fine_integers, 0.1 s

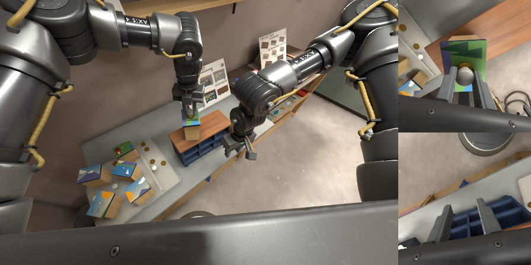R 375 -161 303, 0 0 -100, -34 94 0, 40. L 538 -1 380, 0 0 -100, -22 -98 0, 26. Base. Camera 124 -7 795, 59 -5 -81, -8 -100 0
37519,-16099,30281,5364,-30955,28,3969,53793,-96,37994,31229,-3417,-20,2623,0,0,0

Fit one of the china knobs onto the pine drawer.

37465,-16013,30312,5366,-30957,37,3969,53816,-103,37077,31258,-3144,-23,0,0,0,-1
